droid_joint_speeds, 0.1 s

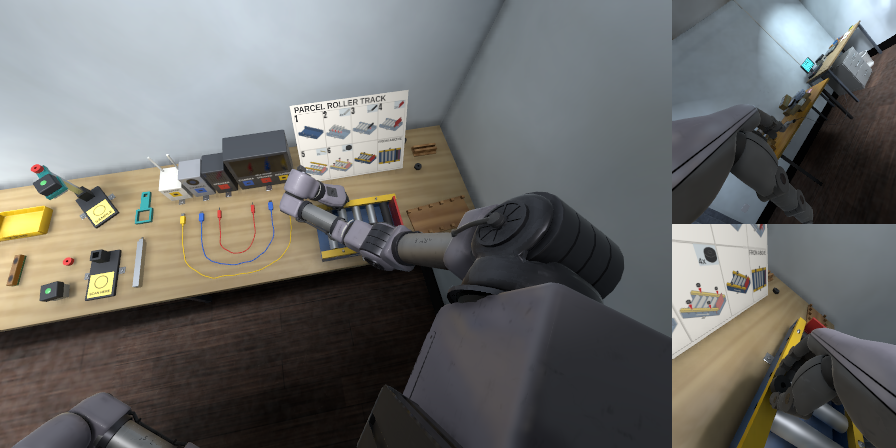R joints 19 6 58 -20 -104 136, 408 -416 78, 0 0 -100, -76 -65 0, 22, tips 15 27 124, 22 63 126, 5 65 125, -12 43 56, -28 40 51. L joints 20 10 80 -54 -109 76, 436 495 296, -26 37 -89, 11 -91 -41, 96, tips 15 12 123, 26 -105 124, 5 -106 125, -16 -106 122, -40 -102 103. Torso joints 636. Base. Head -60 68. Camera 189 -49 924, 19 -33 -93, -87 -50 0

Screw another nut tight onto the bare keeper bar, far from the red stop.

[0.00, 0.01, 0.01, 0.02, 0.00, 0.02, 0.93, 0.000, 0.000, 0.000, 0.000, 0.000, 0.000, 0.000, 0.000, 0.000, 0.000, 0.000, 0.000, 0.000, 0.000, 0.000, 0.01, 0.00, -0.01, 0.00, 0.00, 0.00, 0.00, 0.000, 0.000, 0.000, 0.000, 0.000, 0.000, 0.000, 0.000, 0.000, 0.000, 0.000, 0.000, 0.000, 0.000, 0.000, 0.000, 0.000, 0.000, 0.00, 0.00, 0.00]
